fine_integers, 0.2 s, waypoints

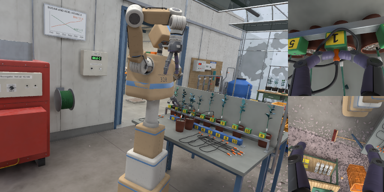R 274 -360 583, 0 0 -100, 0 100 0, 126, tips 0 -74 146, 0 74 147. L -73 775 140, 34 53 -77, -87 50 -4, 7, tips 0 13 129, 0 -11 131. Base. Camera 648 -1255 625, -49 85 -18, 85 52 9
27447,-35981,58255,10,-31402,26,12610,0,-7438,14612,0,7363,14674,-7259,77536,14035,-12694,21553,4055,695,0,1294,12943,0,-1061,13099,0,0,0

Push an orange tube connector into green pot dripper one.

27404,-36378,58155,-3,-31404,-9,12610,0,-7436,14613,0,7360,14675,-8463,75639,15899,-12653,21616,4040,2492,0,2150,12980,0,-2174,13019,2,-12,1
